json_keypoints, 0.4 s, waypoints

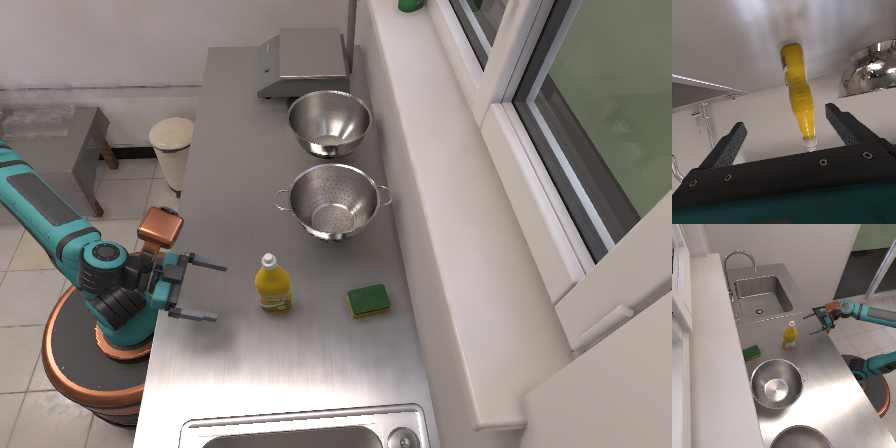R 491 143 137, 70 59 -39, -64 76 0, 110. Camera 949 -32 957, -37 47 -80, 76 65 3
{"arm": {"points": [406.2, 72.1, 184.5, 532.5, 93.6, 137.5, 448.8, 193.0, 137.5]}}

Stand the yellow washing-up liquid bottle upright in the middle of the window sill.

{"arm": {"points": [395.9, 86.7, 142.0, 523.9, 122.9, 111.2, 431.9, 214.7, 111.2]}}
